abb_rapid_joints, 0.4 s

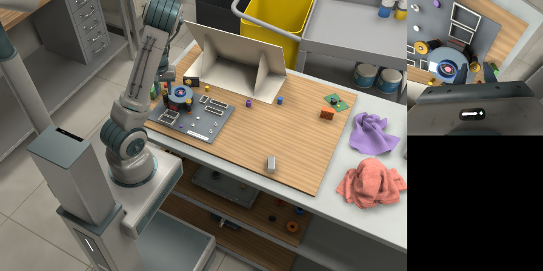R joints 17 31 42 126 -38 35 -156, 437 121 91, 0 0 -100, -47 88 0, 36. Torso joints 524. Base. Camera -474 -606 1180, 55 33 -77, 48 -88 -3
MoveAbsJ [17.5,31.3,41.9,126.4,-37.7,35.0,-155.9], vmax, fine, tool0;
g_MoveTo 36.4;
Set_torso [523.7];
Set_base [0.0,0.0,0.0];

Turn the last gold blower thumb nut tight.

g_MoveTo 10.4;
